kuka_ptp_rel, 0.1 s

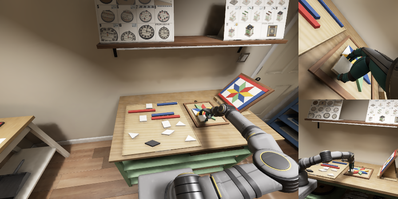R joints 95 64 74 88 -50 41 -20, 469 -327 48, 0 0 -100, 100 0 0, 51, tips 13 7 105, 20 71 105, 6 71 105. Torso joints 512. Base. Camera 24 147 644, 76 -10 -64, -12 -99 0

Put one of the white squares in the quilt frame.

PTP_REL {A1 0.07, A2 0.16, A3 -0.08, A4 0.25, A5 0.03, A6 -0.21, A7 0.09}
GRIP(36.4)
